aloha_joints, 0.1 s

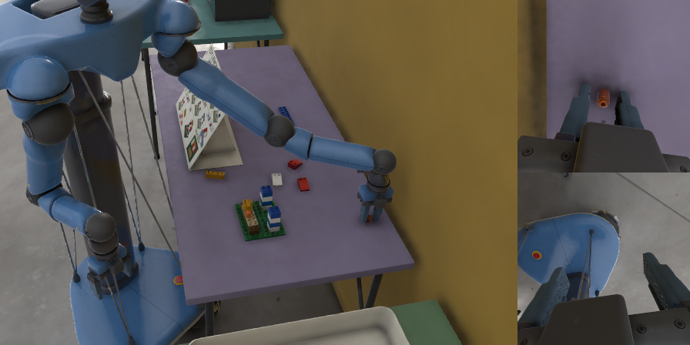R joints 6 -32 143 0 -111 -6, 230 -231 749, 0 0 -100, 0 -100 0, 94. L joints 21 53 38 0 -91 -59, 670 442 782, 0 0 -100, -61 -79 0, 33. Torso joints 557. Base. Camera 1092 -748 1969, -45 62 -65, 79 62 4
[0.367, 0.934, 0.661, 0.003, -1.595, -1.027, 0.36, 0.100, -0.556, 2.491, 0.000, -1.936, -0.100, 1.00, 0.557, 0.000, 0.000, 0.000]

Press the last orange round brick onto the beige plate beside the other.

[0.367, 0.934, 0.647, 0.003, -1.578, -1.027, 0.36, 0.100, -0.556, 2.491, 0.000, -1.935, -0.100, 1.00, 0.557, 0.000, 0.000, 0.000]
